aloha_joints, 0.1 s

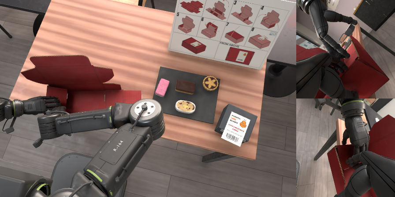R joints 69 26 -107 131 35 -76 63, 301 0 890, -10 -22 -97, 64 73 -23, 81, tips 13 -10 103, 18 90 104, 3 89 105, -10 90 103, -24 87 86. L joints 37 61 -87 124 1 -15 30, 355 80 853, 34 -26 -90, -27 90 -36, 52, tips 12 -7 104, 18 -71 106, 4 -72 105, -10 -73 102, -23 -73 92. Torso joints 781. Base. Camera 194 -362 1812, 29 8 -95, 23 -97 -1
[0.638, 1.057, -1.521, 2.162, 0.018, -0.261, 0.523, 0.65, 0.012, -0.007, 0.104, 0.018, -0.071, 0.106, 0.004, -0.072, 0.105, -0.010, -0.073, 0.102, -0.023, -0.073, 0.092, 1.208, 0.460, -1.865, 2.293, 0.615, -1.325, 1.106, 1.00, 0.013, -0.010, 0.103, 0.018, 0.090, 0.104, 0.003, 0.089, 0.105, -0.010, 0.090, 0.103, -0.024, 0.087, 0.086, 0.781, 0.000, 0.000, 0.000]

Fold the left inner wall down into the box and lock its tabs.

[0.640, 1.056, -1.524, 2.160, 0.019, -0.263, 0.521, 0.64, 0.012, -0.007, 0.104, 0.018, -0.070, 0.106, 0.004, -0.072, 0.105, -0.010, -0.073, 0.102, -0.023, -0.073, 0.092, 1.208, 0.460, -1.865, 2.293, 0.614, -1.325, 1.107, 1.00, 0.013, -0.011, 0.103, 0.018, 0.090, 0.104, 0.004, 0.090, 0.105, -0.010, 0.090, 0.102, -0.024, 0.088, 0.086, 0.781, 0.000, 0.000, 0.000]
